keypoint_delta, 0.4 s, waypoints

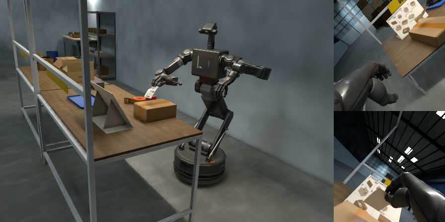R -64 478 1964, -60 50 -62, -35 -86 -36, 0, tips 15 41 124, 21 52 125, 4 52 125, -12 48 121, -27 50 109. L 389 470 1746, -6 100 -5, 88 8 47, 52, tips 15 -13 125, 21 -80 125, 4 -81 125, -13 -81 122, -27 -83 110. Base. Camera 1491, 2 32 95, 100 -5 0

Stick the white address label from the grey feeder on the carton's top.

R561522426477504532471496532t502511496i499493497m500496498r499501501l499501500 L500500500504500502496500498t500500500r500500500l500500500 B500500500
